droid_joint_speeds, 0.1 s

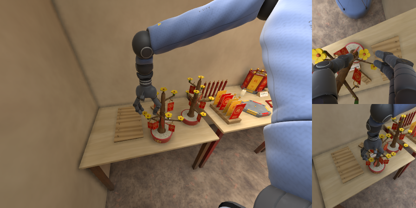R joints 128 28 -114 123 -68 25 118, 611 -71 318, 0 -1 -100, 42 91 -1, 59, tips 0 -41 176, 15 40 178, -15 40 178. Torso joints 557. Base. Head -12 37. Camera 141 -22 727, 78 -17 -60, -21 -98 0

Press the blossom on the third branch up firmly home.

[-0.13, 0.00, -0.05, 0.01, 0.03, -0.15, 0.00, 0.65, 0.000, 0.042, 0.000, 0.000, -0.041, 0.001, 0.000, -0.033, 0.001, -0.002, 0.000, 0.000, 0.00, 0.00, 0.00]
